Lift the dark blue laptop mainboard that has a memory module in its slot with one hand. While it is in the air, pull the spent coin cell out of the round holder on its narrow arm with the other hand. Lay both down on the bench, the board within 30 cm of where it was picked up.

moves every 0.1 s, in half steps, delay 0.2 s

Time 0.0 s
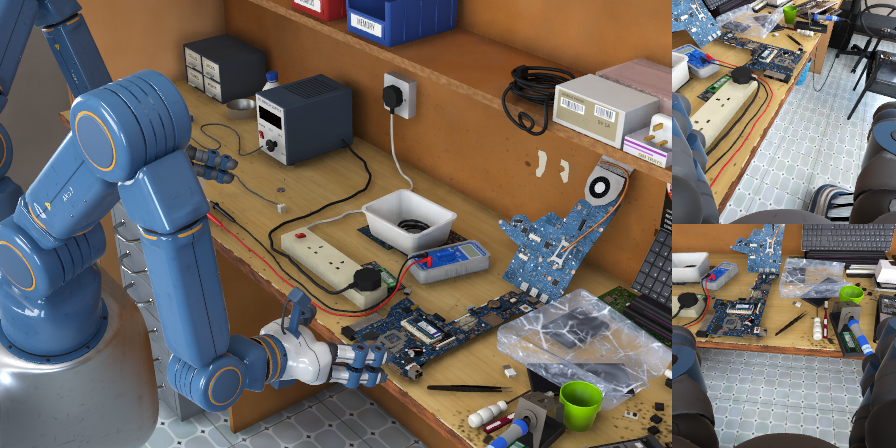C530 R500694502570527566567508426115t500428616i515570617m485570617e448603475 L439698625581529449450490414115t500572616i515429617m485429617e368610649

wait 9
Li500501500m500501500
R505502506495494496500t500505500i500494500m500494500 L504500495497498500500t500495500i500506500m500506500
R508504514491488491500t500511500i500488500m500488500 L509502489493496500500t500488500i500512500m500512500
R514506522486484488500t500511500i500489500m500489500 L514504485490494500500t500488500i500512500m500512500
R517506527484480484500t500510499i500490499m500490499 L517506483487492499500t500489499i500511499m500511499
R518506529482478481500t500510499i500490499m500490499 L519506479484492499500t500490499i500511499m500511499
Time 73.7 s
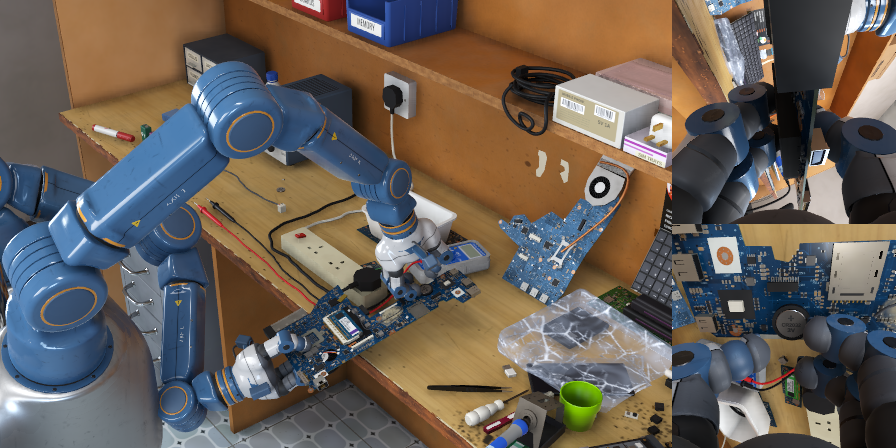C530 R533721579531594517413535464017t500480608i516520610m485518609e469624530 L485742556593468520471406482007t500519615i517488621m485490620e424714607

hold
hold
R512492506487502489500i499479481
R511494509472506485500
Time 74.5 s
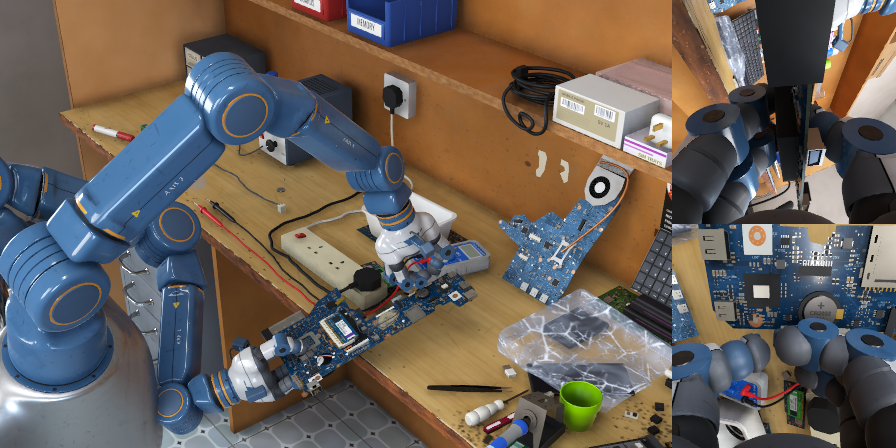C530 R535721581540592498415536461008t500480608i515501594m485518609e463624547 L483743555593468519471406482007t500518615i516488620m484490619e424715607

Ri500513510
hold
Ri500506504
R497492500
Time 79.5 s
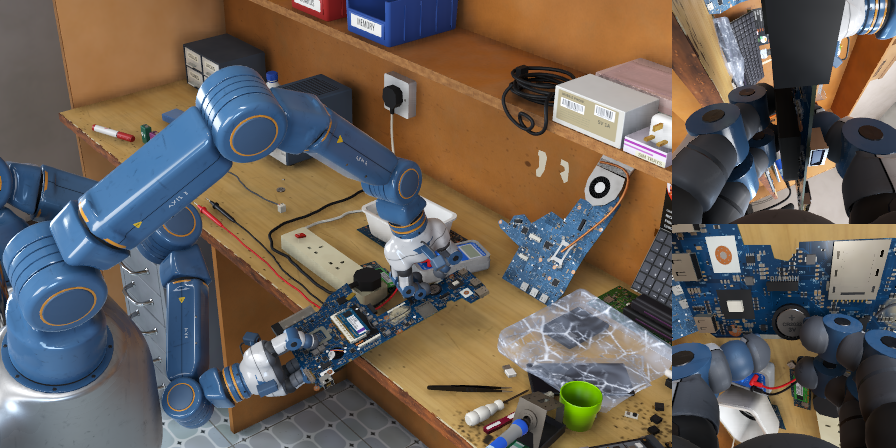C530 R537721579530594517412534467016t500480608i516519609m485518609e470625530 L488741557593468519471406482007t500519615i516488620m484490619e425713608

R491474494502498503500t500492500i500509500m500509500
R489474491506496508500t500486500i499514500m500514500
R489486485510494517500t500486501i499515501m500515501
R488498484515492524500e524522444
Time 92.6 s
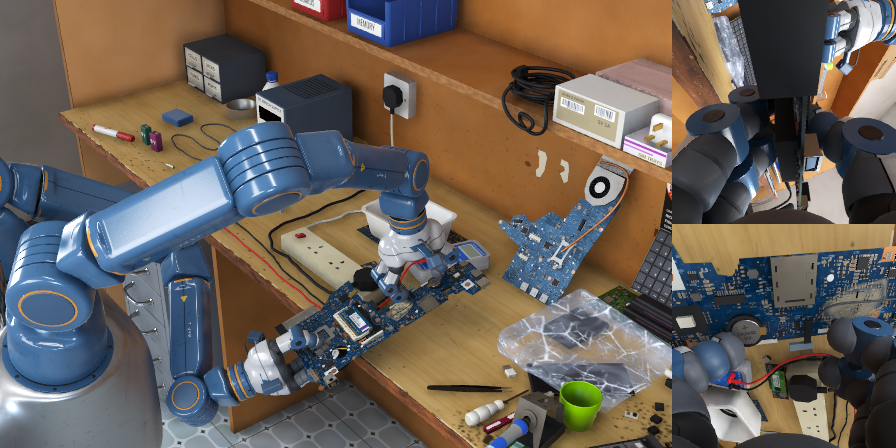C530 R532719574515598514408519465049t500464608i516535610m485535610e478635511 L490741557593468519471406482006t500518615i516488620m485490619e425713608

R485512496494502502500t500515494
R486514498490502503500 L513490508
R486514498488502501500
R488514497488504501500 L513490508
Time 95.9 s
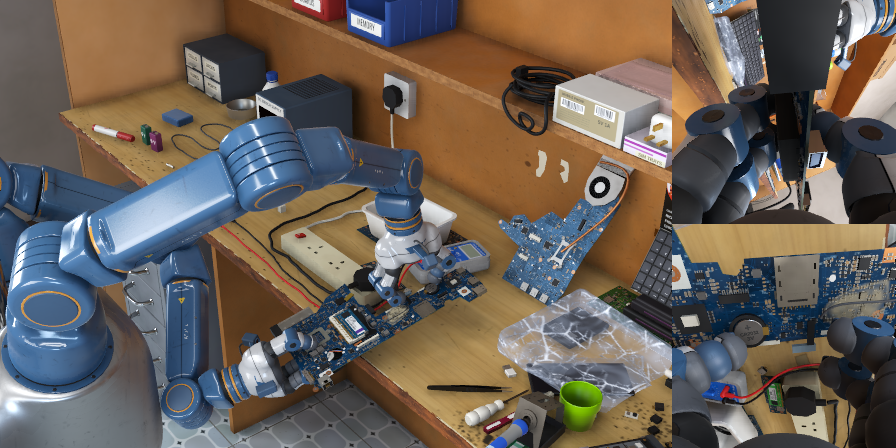C530 R530721574517598506408517465048t500465608i516535610m485535610e478635515 L487741557593468519472406482007t500518615i516488620m484490619e425713608

hold
Rt500503499
Rt500502499
hold
Ri500498499m500498499
R497500500499500498500t500503499 L503496500
R498500501t500507498i500495499m500495499
R501500502500500497500t500512494i500491497m500492497
R503502500499500496500t500514493i500490497m500490497
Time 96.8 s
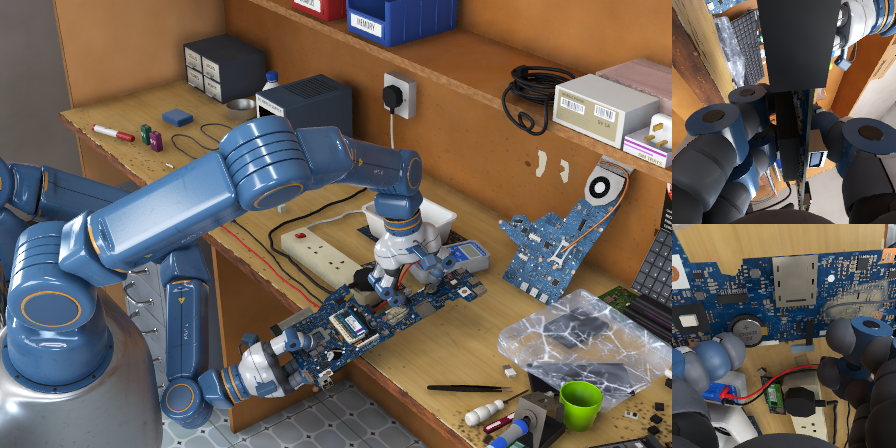C530 R530721574517598505408518465047t500465608i516534609m485533609e478635515 L487741557593468519471406482007t500518615i516488620m484490619e425713608

R501502502498500494500t500516491i500490496m500490496
R500502500498502494500t500512494
R499504498499502496500i500496499m500496499
R506500501501500494500t500509497i500493498m500493498
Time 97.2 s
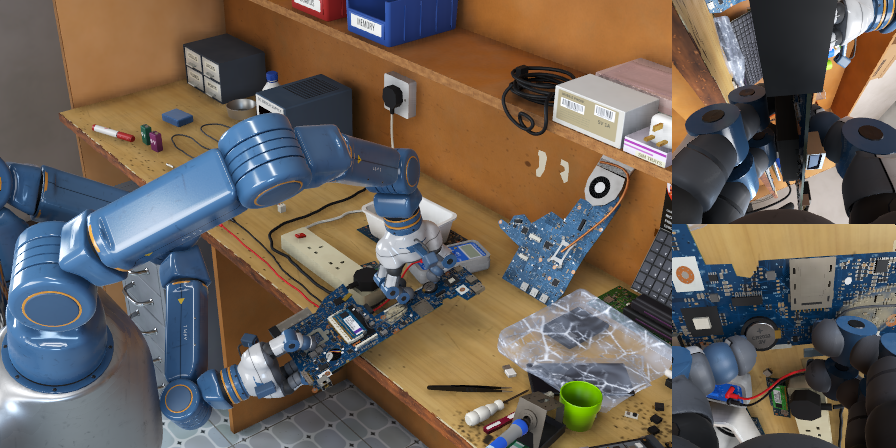C530 R531721575521598505409522466024t500477602i515524606m485524606e478635516 L487741557593468519471406482007t500518615i516488620m484490619e425713608

R505498504500500493500t500507499i500493498m500493498
R504498502500500493500t500496507i500501504m500501504
R504498502498500494500i500504504m500504504
R506500501498502494500t500498504i500501502m500501502
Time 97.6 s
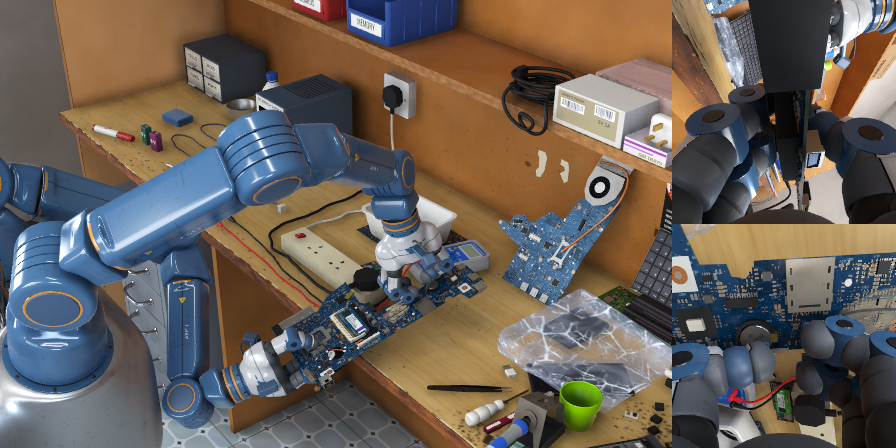C530 R532721575526596505410526466012t500484601i515518605m485518605e477634517 L488741557593468519471406482007t500518615i516488620m484490619e425713608

R507500503500500493500t500507497i500494498m500494498
R504500502501500494500t500513491i500489494m500488494
R503498500499500496500t500512491i500489494m500489494
R501498502t500508495i500491496m500491496
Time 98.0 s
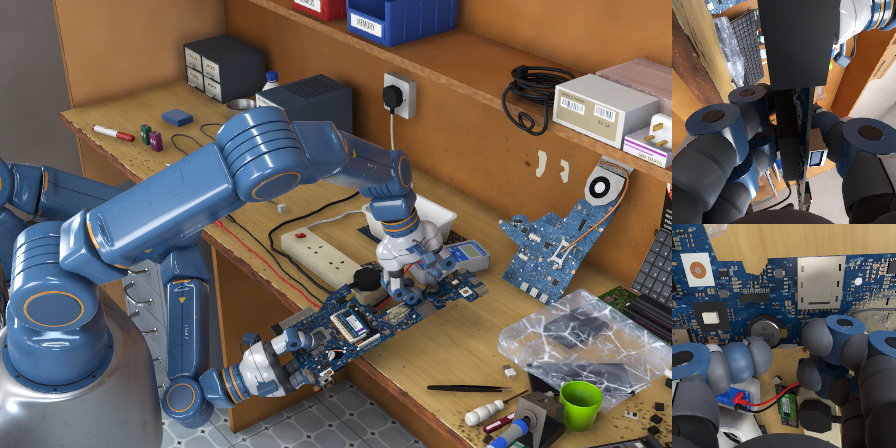C530 R534722576530595504411530466009t500485603i515517606m485516606e477633518 L488741557593468519471406482007t500519615i516488620m484490619e425713608

Rt500491508i500505505m500506505
R500500500i500508507
Lt500479484i498524483m501521485
Rt500494504
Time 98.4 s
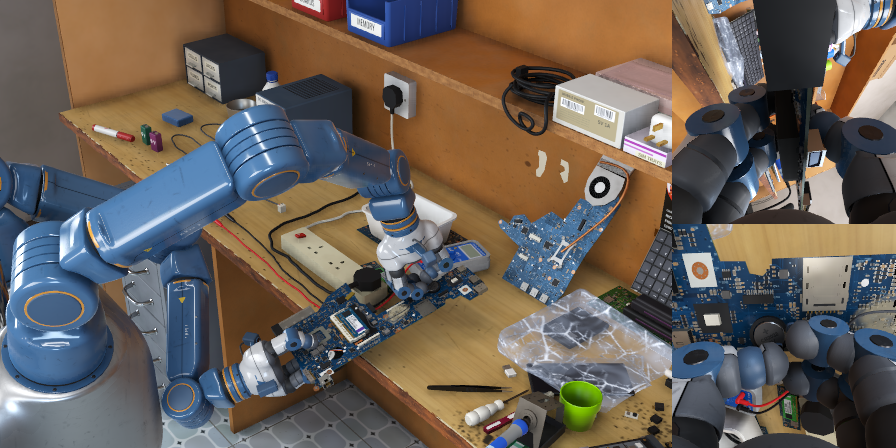C530 R534722576531595504411531466005t500486604i515514606m485514606e477633518 L488741557593468519471406482007t500519615i516488620m484490619e425713608

R499498498t500496502
R496490498t500497502
R494482499502500499500
R498482501506498501500
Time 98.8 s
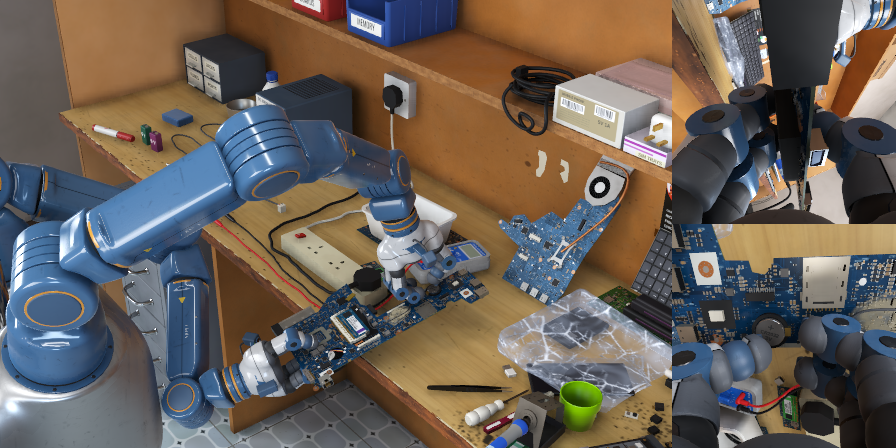C530 R534721576531595504411531466016t500480608i516518609m485518609e477633518 L488741557593468519471406482007t500519615i516488620m484490619e425713608

R501486502512496503500t500501500
R504488502514496505500
R504490502511498505500t500501499
R501494502
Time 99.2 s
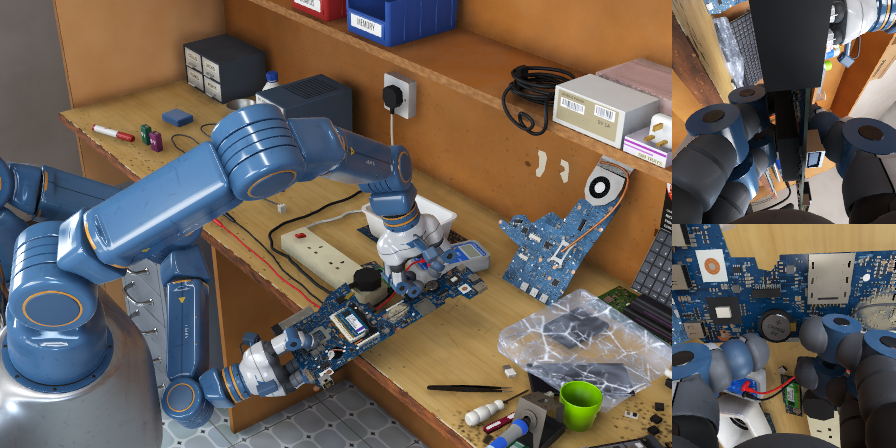C530 R534718576529595511411531466016t500480609i516518609m485518609e476632515 L488741557593468519471406482007t500518615i516488620m484490619e425713608

hold
hold
R500506500503498498500t500502500i500498500m500498501
R503512500506498498500t500503499i500498499m500499500
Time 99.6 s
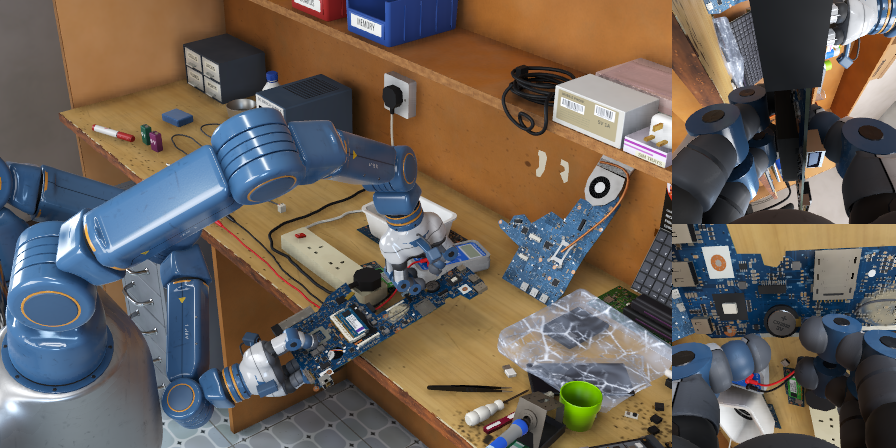C530 R534717576528595513411531467016t500480608i516518609m485518609e476632513 L488741557593468519471406482007t500518615i516488620m484490619e425713608

R502510499t500502500i500498500
Rt500503498i500497498m500497498
Rt500500501i500499500m500499500
hold
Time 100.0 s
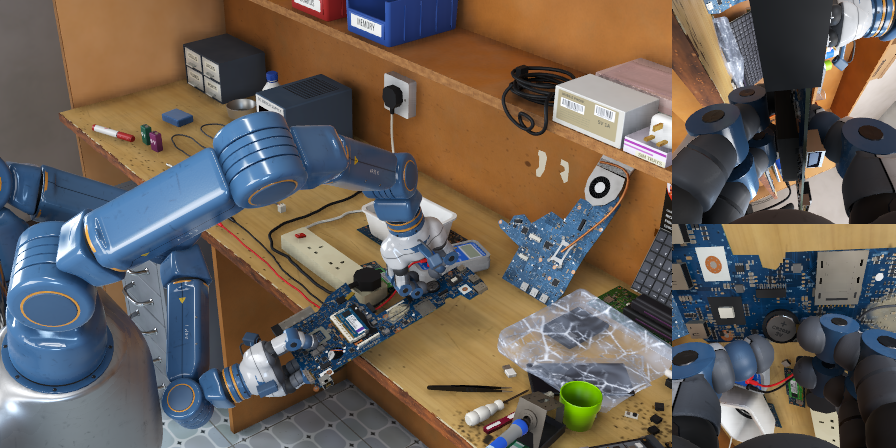C530 R535719576529594516412533467011t500483607i516516609m485517609e477633513 L488741557593468519471406482007t500518615i516488620m484490619e425713608

Rt500499501
R502502499
R503506498
R502508499
R501506502
R501502502
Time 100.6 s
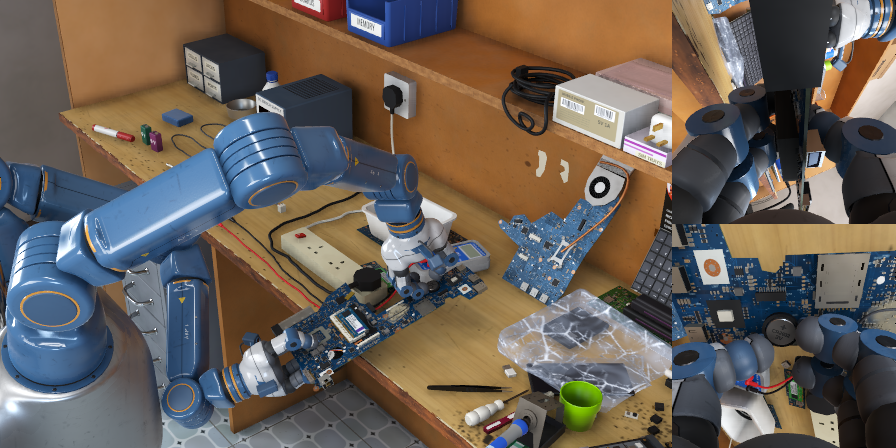C530 R535720576529594516412533467012t500482608i516516609m485517609e477634513 L488741557593468519471406482007t500518615i516488620m484490619e425713608

R500500500
hold
Rt500503500i500498500m500498500
Rt500501500i500499500m500499500
Rt500502499i500498499m500498499
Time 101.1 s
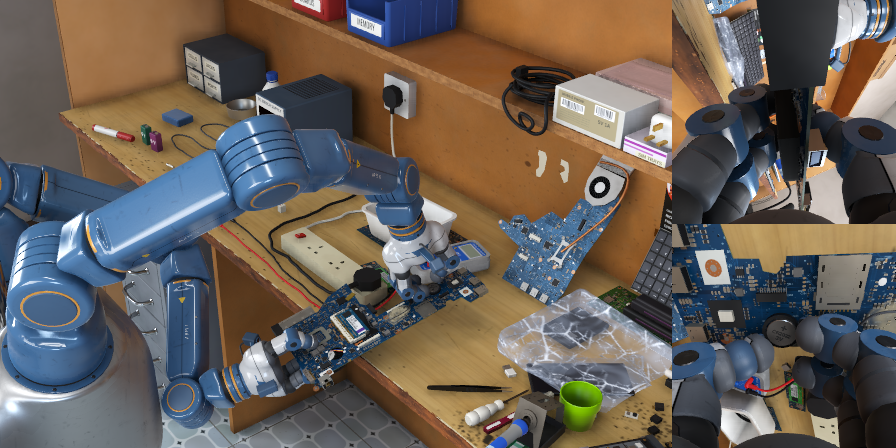C530 R536721576529594516412533467010t500483608i516516609m485516609e478634513 L488741557593468519471406482007t500518615i516488620m484490619e425713608

Rt500502499
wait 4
R497496500i500498499m500499500
R496492498
R496488498
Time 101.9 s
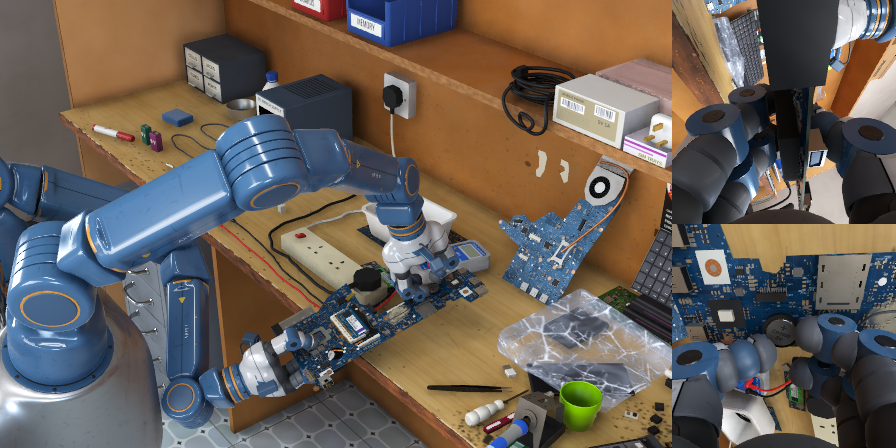C530 R536721576529594516412533467009t500484608i516516609m485515608e477634513 L488741557593468519471406482007t500518615i516488620m484490619e425713608

R496484498
R495478496
R494474495
R492472496
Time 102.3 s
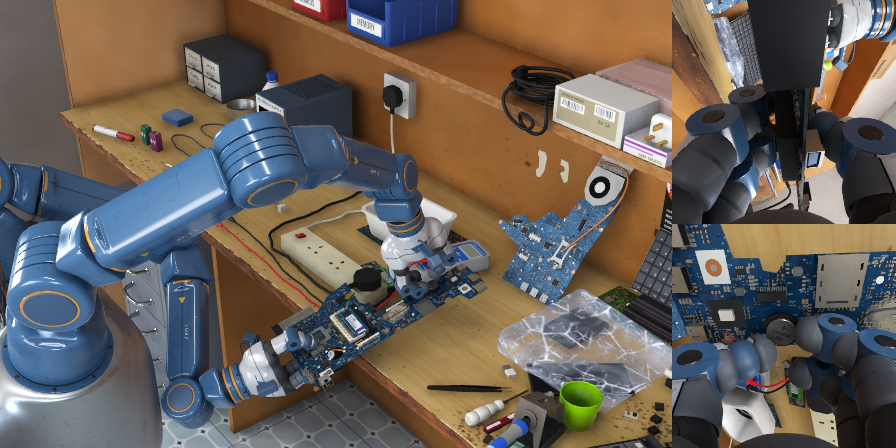C530 R535718576529594516412533467008t500484608i516516609m485514608e476632512 L488741557593468519471406482007t500518615i516488620m484490619e425713608

R493472497i499497499
R496482498
Li499524483m502520485
Rt500502499
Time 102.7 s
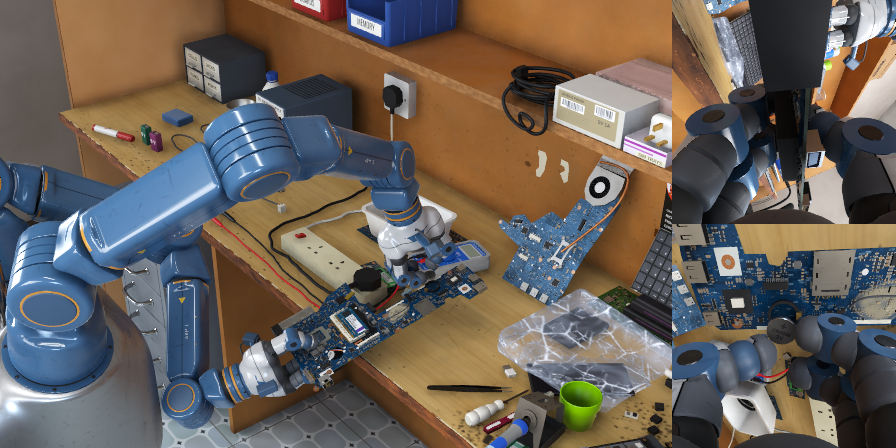C530 R534712575529594516412533467008t500484608i516516610m485514608e474629511 L488741557593468519471406482007t500518615i516488620m484490619e425713608

Ri500497498
R500500503 L500498500
R504500516 L507498500497498502500
R512500533 L517496503495494506500
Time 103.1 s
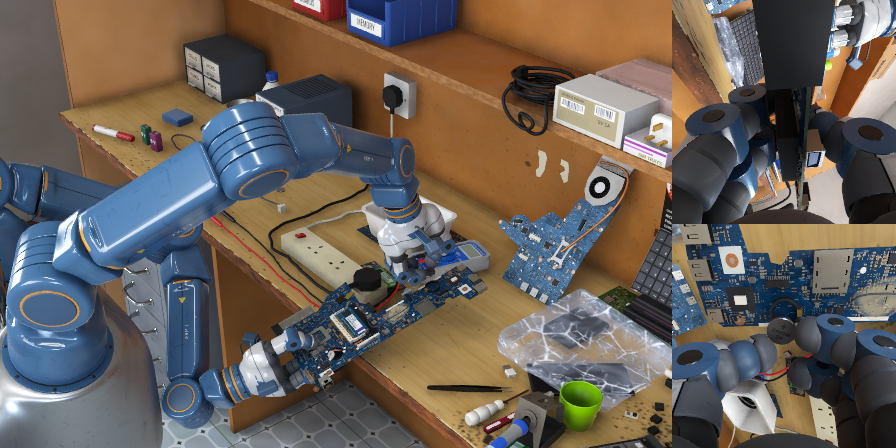C530 R534712575529594516412533467008t500484608i515515610m485514608e474629511 L488741557593468519471406482007t500518615i516488620m485490619e425713608

R518504549500502503500 L525496504494492509500
R520512559498506504500 L531498502491492511500
R522526561496512508500 L533498501491492511500
R521536556495516511500 L530496501491492511500
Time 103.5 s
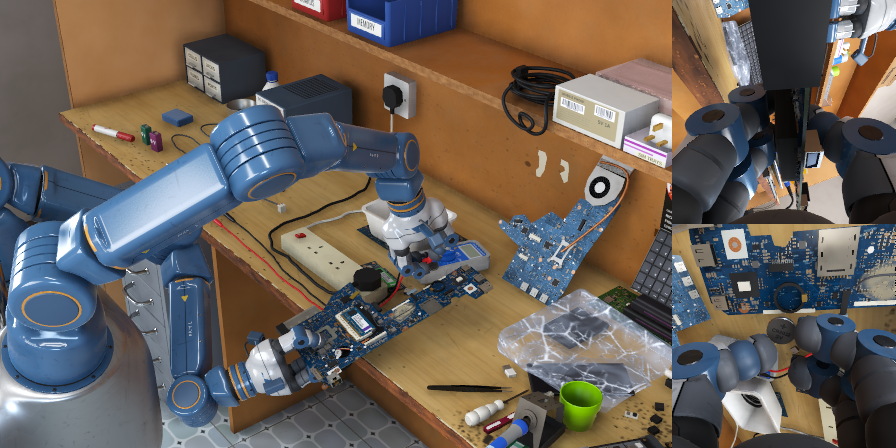C530 R537713583528595515411531468008t500484608i515515610m485514608e478635520 L492741557593474525478404485007t500518615i516488620m485490619e425713607

R515544546494518512500 L528496502493492510500
R512546538494520512500 L526498501493492510500
R512546531494520512500 L521502502493494510500
R510548527495518511500 L517508503494496509500e505496489
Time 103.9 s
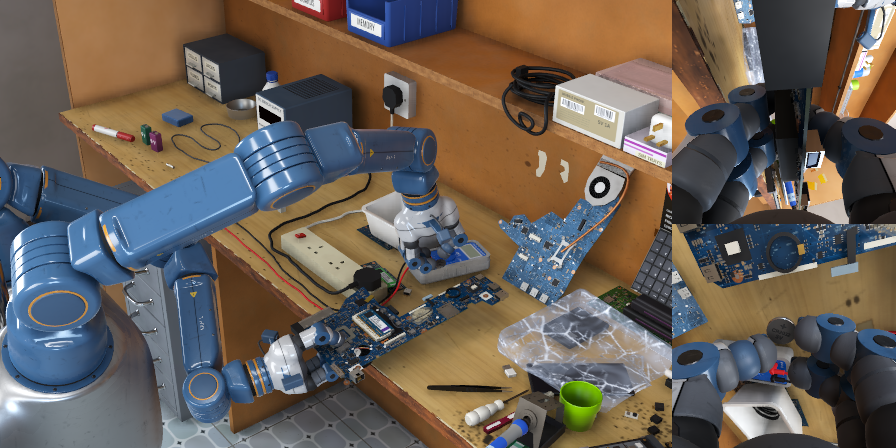C530 R541722595521598508405522478008t500484608i515515610m485514608e482649535 L499741558593485532488401491007t500518615i516488620m485490619e426713605

R507546520496512508500 L513516501495496506500e505494486
R505544514496508505500 L509520499495496506500e505496486
R503542510498506504500 L503522498495498506500e505496489
R502540506498504501500 L501522502496500505500e504496492
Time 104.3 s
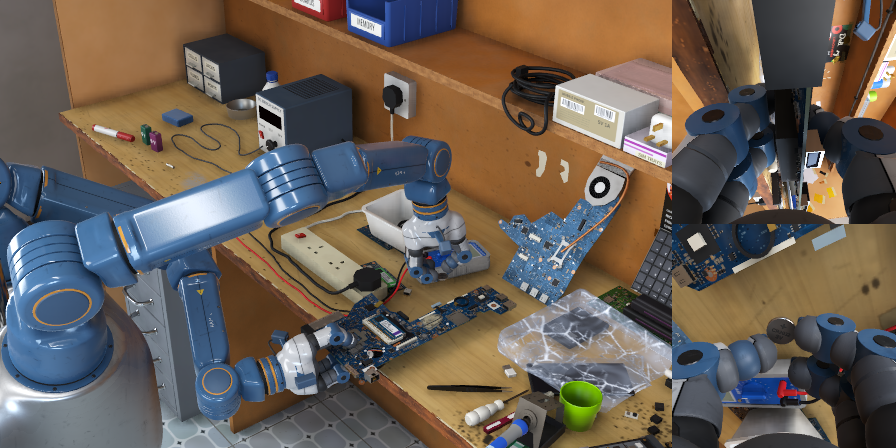C530 R543732600514599502402514489008t500484608i515515610m485514608e482663547 L503743558593494536495400496007t500518615i517488620m485490619e427713602

R501536504 L501520502e503498493
R500532500500502500500 L499516498500500503500e503498493
R500528500 L499512498e503498493
R500526500 L500508500498500501500e503498493
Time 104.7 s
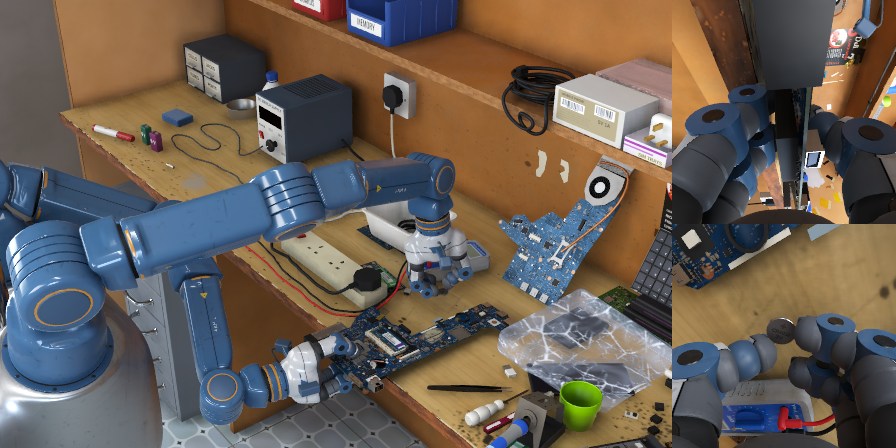C530 R543741602512599501401512491008t500484608i515515610m485514608e481670550 L503749558593499537499400499007t500518615i517488620m485490619e427712601

R498522501 L500504500
R499518498
R499514498
R500510500
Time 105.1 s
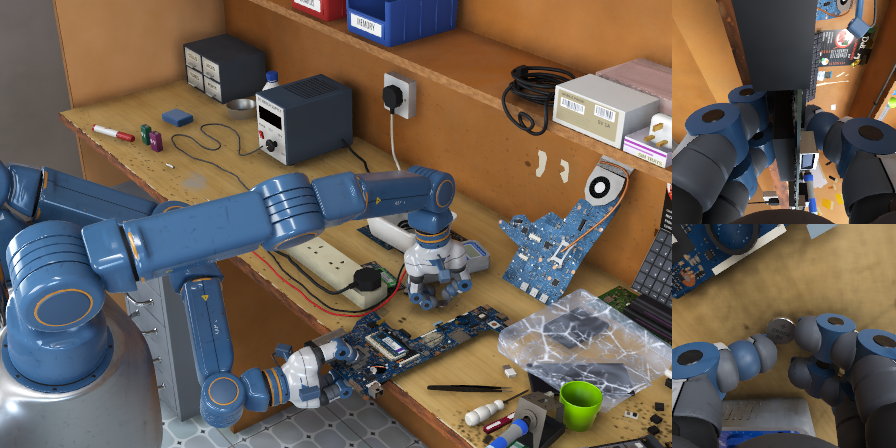C530 R543747602512599501401512492008t500484608i515515610m485514608e481674551 L504750558593500537500400500006t500518614i517488620m485489619e427712600

hold
hold
hold
hold
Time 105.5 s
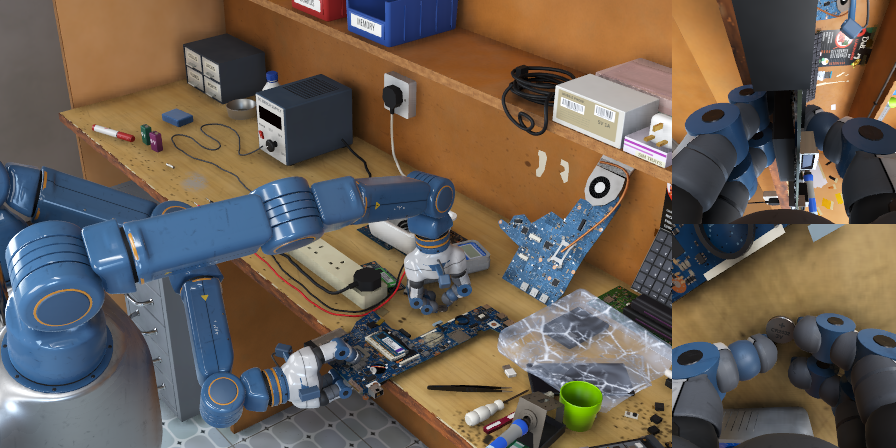C530 R544748602512599501401512492008t500484608i516515609m485514608e481675552 L503750558593500537500400500006t500518614i517488620m485489619e427712600

hold
Rt500501499
Ri500499500
Rt500499500i500501500m500501500
Rt500498500i500502500m500502500
Rt500497500i500503500m500503500
Rt500497500i500504500m500503500
Rt500494500i500507501m500507501
Ri500508501m500508501
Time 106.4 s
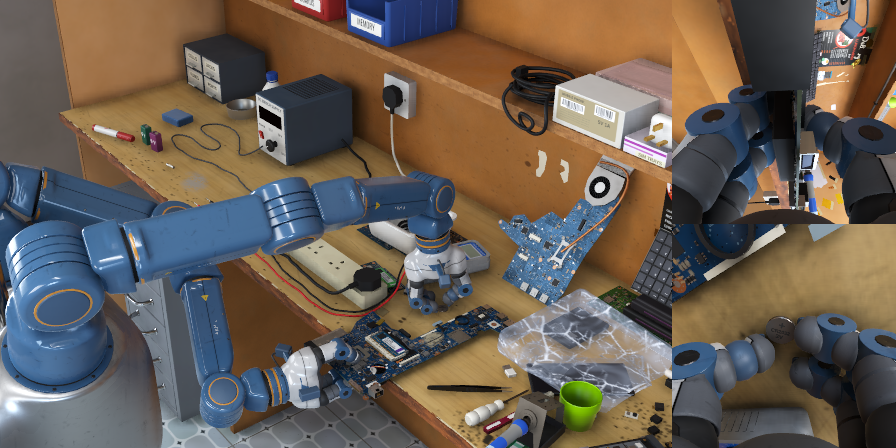C530 R544748602512599501401512492012t500482608i516516608m485515608e481675552 L503750558593500537500400500006t500518614i517488620m485489619e427712600

Ri499508501m500508501
Ri499507502m500507502
R497500500t500497500i499508502m500509502
R497486500t500492500i499514501m500514501
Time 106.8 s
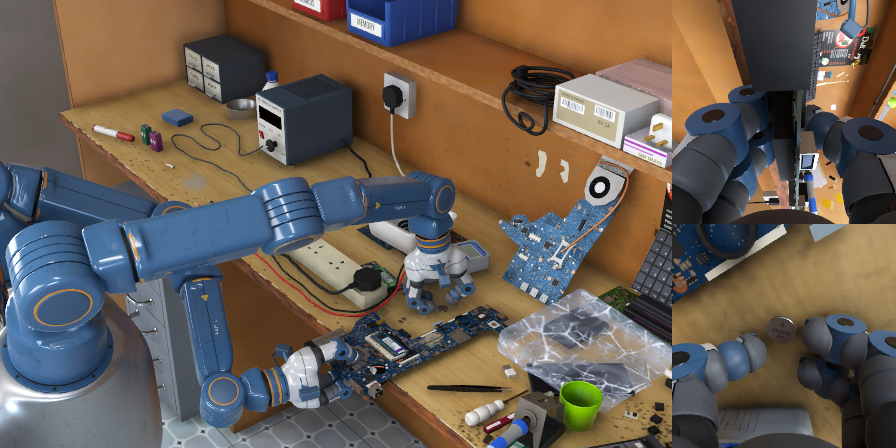C530 R544748602512599501401512492022t500477608i515522608m485522608e481675552 L503750558593500537500400500006t500518614i517488620m485489619e427712600

R499468498t500487500i500520500m501520500
R498448494502506499500t500483504i500517504m500517504
R496440488504512499500t500485505i500511505m500511505
R495458476507522503500t500490504m500505504
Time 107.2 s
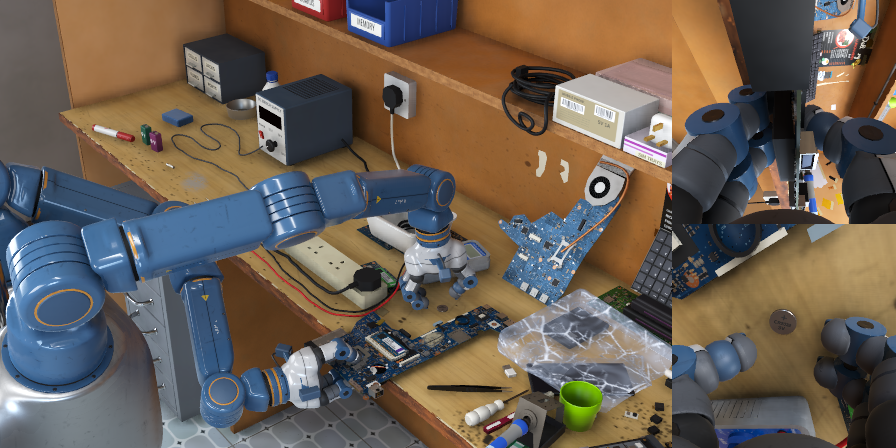C530 R544742601512599501401512493049t500466609i515537610m485538610e481670550 L504750558593500537500400500006t500518614i517488620m485489619e427712600

R495484466508530504500i500501502m500501502
R496498464508534504500
R495498466510534503500e511478453
R495498466510534503500 L497498500
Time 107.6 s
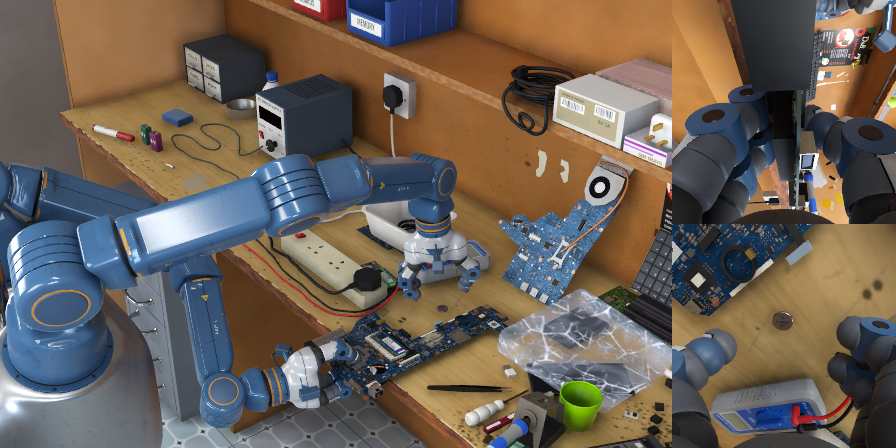C530 R543737595511599504402510515063t500457613i515542614m485543614e483661541 L504750558593500537500400500006t500518614i517488620m485490619e427712600

R496498464510534503500
R494498465510534503500
R494498465507532503500
R494498465508532504500 Lt500480485i497525482m501521485
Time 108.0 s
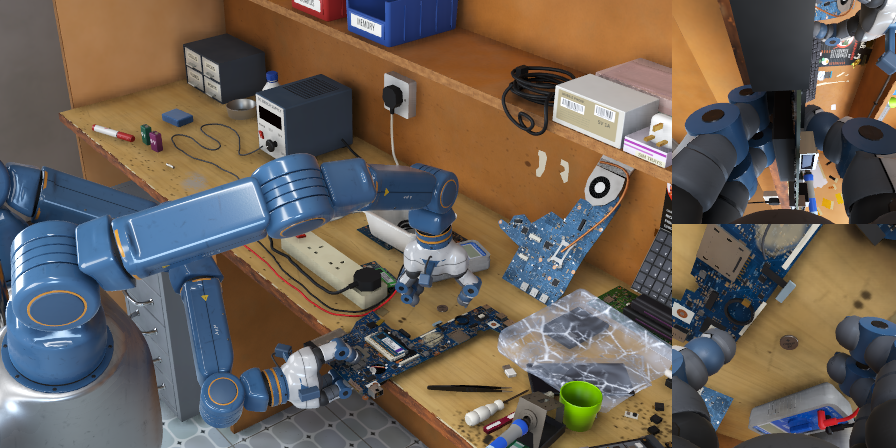C530 R542736587511599509409506541063t500457613i515542614m485542614e485655531 L503750558593500537500400500006t500518614i517488620m485489619e427712600

R494498465510534503500
R494498465510534503500
R495498466510532503500
R495498469507528503500
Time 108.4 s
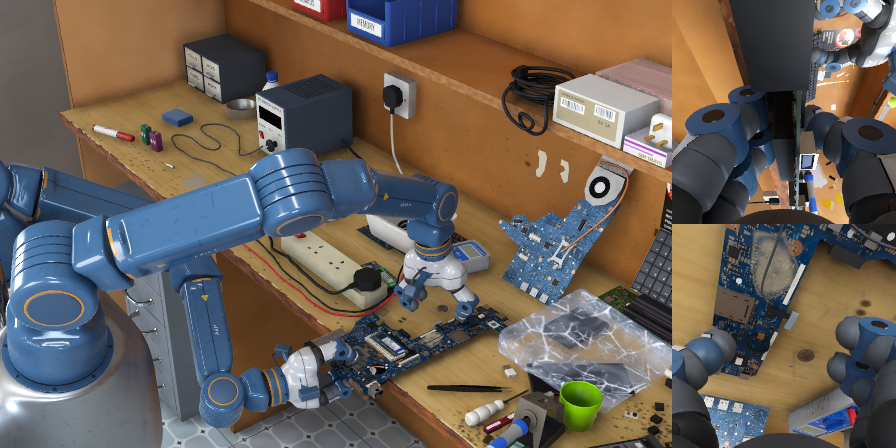C530 R541736580511599512422501563063t500457613i515542614m485542614e484650524 L503750558593500537500400500006t500518614i516488620m485489619e427712600

R495498472507526503500
R496498478506522501500
R497500482504516502500
R499498491501508502500
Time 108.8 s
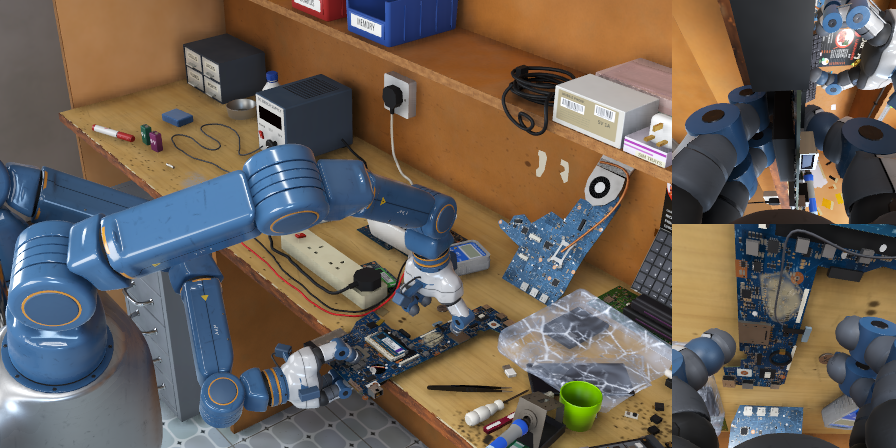C530 R540736574512598515436496577063t500457613i515542614m485542614e483646519 L503750558593500537500400500006t500518614i516488620m485489619e427712600

hold
hold
R499500498
hold
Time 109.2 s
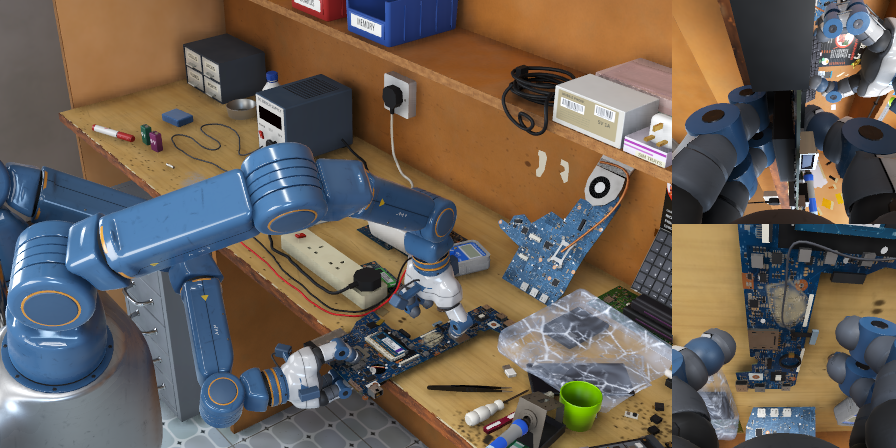C530 R540736572512598515439495579063t500457613i515542614m485542614e483646518 L503750558593500537501400500006t500518614i516488620m485490619e427712600

hold
R499516498502502499500
R500532497
R500538497500502500500
R500532497
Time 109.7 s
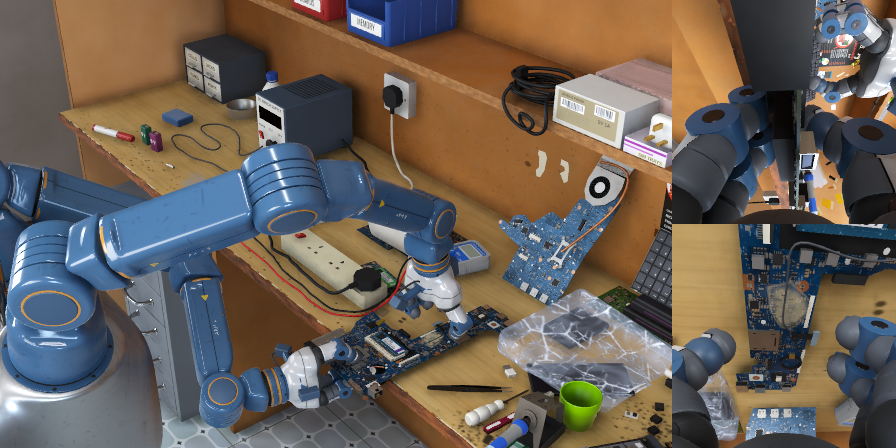C530 R540739572512598516440495580063t500457613i515542614m485542614e484648518 L503750558593500537500400500006t500518614i516488620m485489619e427712600

R499526498
R499520498
hold
R498504501
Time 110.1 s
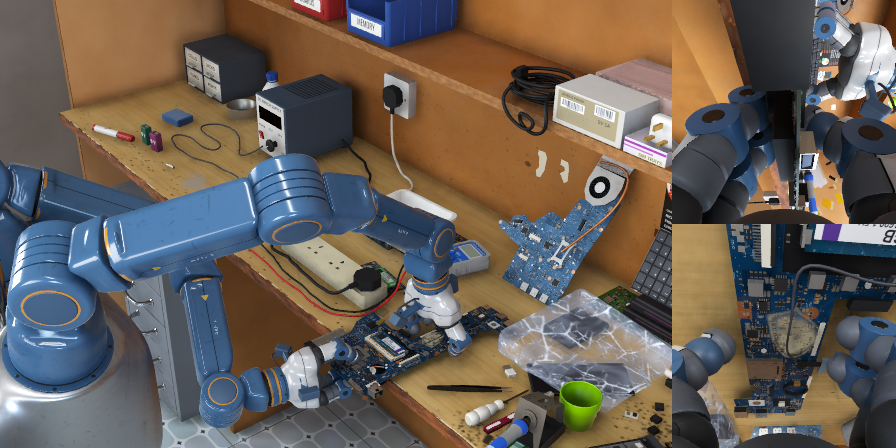C530 R540746572513598516440495580063t500457613i515542614m485542614e485651519 L503750558593500537501400500006t500518614i516488620m485489619e427712600

hold
Rt500505497i500495497m500494497
hold
Rt500506497i500495497m500494497
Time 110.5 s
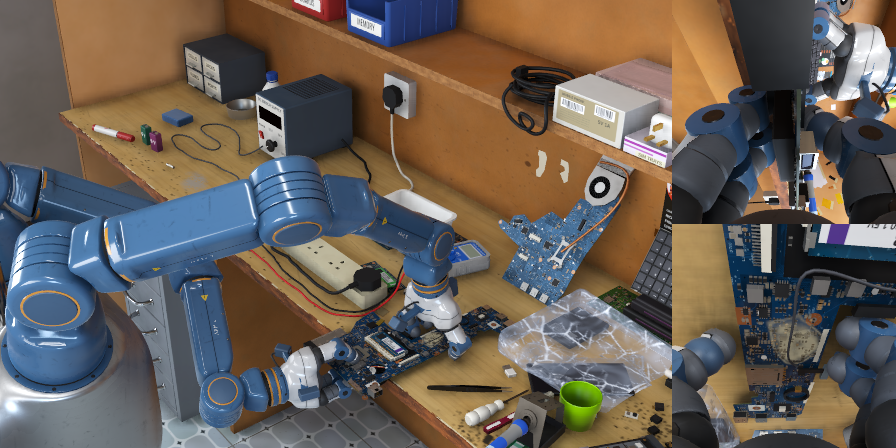C530 R540746572513598515440496580063t500457612i515542614m485542614e485651519 L503750558593500537500400500006t500518614i516488620m485490619e427712600

Rt500505497i500495497m500495497
Rt500502500i500499500m500499500
R499498498t500503500i500498500m500498500
Rt500505499i500496500m500497500
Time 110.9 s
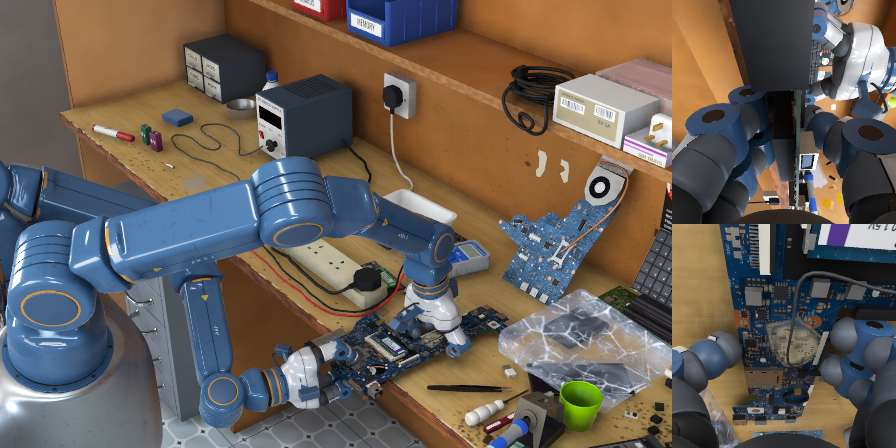C530 R540747572513598516440495580052t500462610i515538611m485536611e485652519 L503750558593500537501400500006t500518614i516488620m485490619e427712600

hold
Rt500506498i500494498m500497499
Rt500505498 L500498500502500499500
Rm500497499
hold
Rm500497498
Rt500504498i501494497m500496497
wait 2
Rt500501500i500497499m500498499
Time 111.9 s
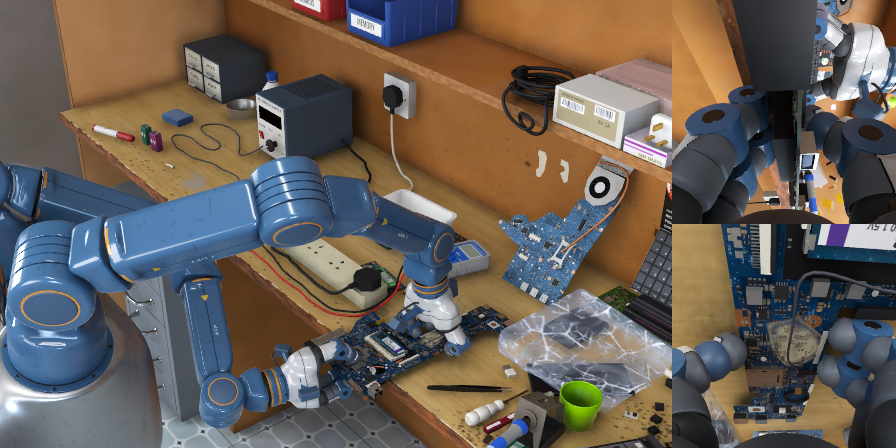C530 R540746572513598515440495580047t500465608i515535610m485534610e485651519 L503750558593500537500400499006t500518614i516488620m485490619e427712600

Ri500498500 Lt500481486i498525482m501522485
hold
hold
Rt500501500i500498500m500499500 L500500500500500500500t500485490i498520487m500517489
Lt500495497i499507496m500506496
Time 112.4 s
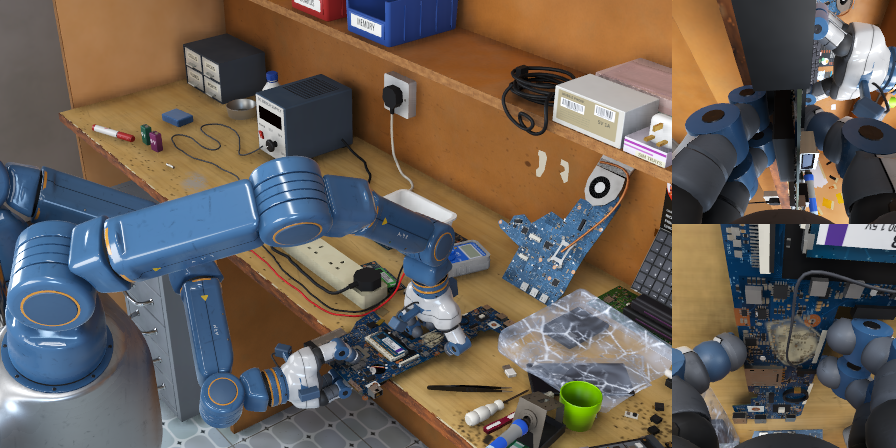C530 R540746572513598515440495580048t500465608i515535610m485534610e485651519 L503750558593500537500400499007t500518614i516488620m485490620e427712600

Ri500499500 Lt500501500i500499499m500499499
Rt500502500i500497499m500498499 Lt500501500i500498498m500495500
Lt500502500i500496499m500497498
Rm500497499 Lt500502500i500496499m500498498
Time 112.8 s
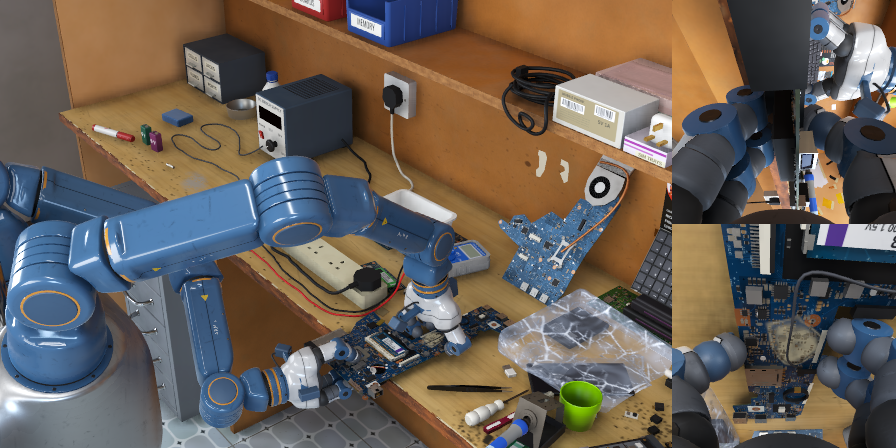C530 R540746572513598515440495580048t500465608i515535610m485534610e485651519 L503750558593500537501400500011t500520615i516486620m485487620e427712600

Rm500498499 Lt500506500i500491499m500493498
Lt500513501i499487498m500486499
Rt500501500i500498500 Lt500515501i499484499m500482500
Rm500499499 Lt500511501i499488499
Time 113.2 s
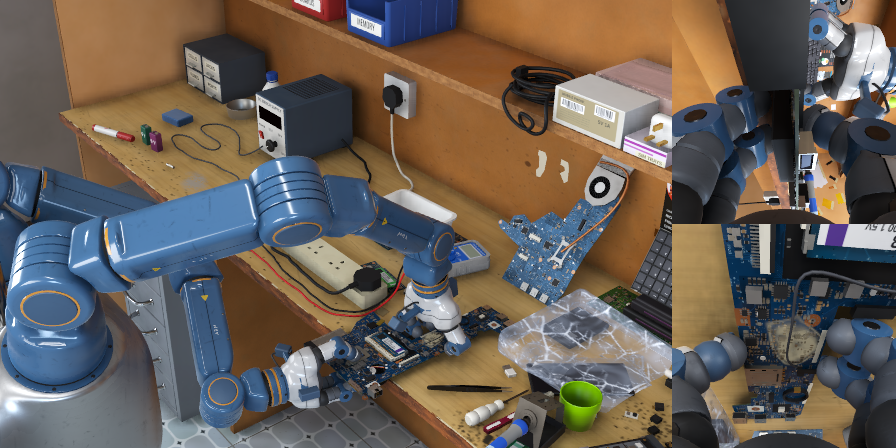C530 R540746572513598515440495580047t500465608i515535610m485534610e485651519 L503750558593500537500400499021t500525615i516479618m485482617e427712600

Ri500499500 Lt500505500
Rt500500499 Lt500501500
R501502502
R511502509
